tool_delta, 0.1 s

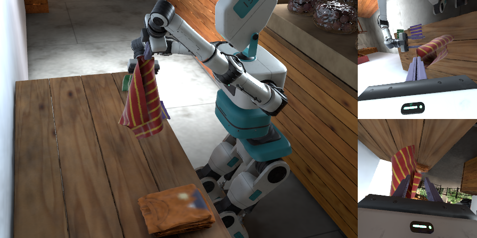R -80 830 1496, 21 50 -84, 94 14 31, 50. L -78 600 1372, -20 79 58, 25 62 -75, 2. Base. Camera 1864, 3 53 85, 100 -6 0

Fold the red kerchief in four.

L500500500500500500501
